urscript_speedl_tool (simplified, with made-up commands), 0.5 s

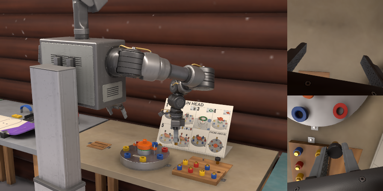R 169 657 1733, 1 100 1, 17 -1 99, 27. L -161 615 2050, 29 88 37, 79 0 -62, 110. Base. Camera 788, 0 23 97, 100 1 0

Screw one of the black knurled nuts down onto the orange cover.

right: speedl(in_tool([0.189, -0.030, -0.040, 0.00, 0.00, -1.22]), a=5)
right: rq_move(212)
left: speedl(in_tool([0.000, 0.000, 0.000, 0.00, 0.00, 0.00]), a=5)
left: rq_move(0)
set_base([0.000, 0.000, 0.000])
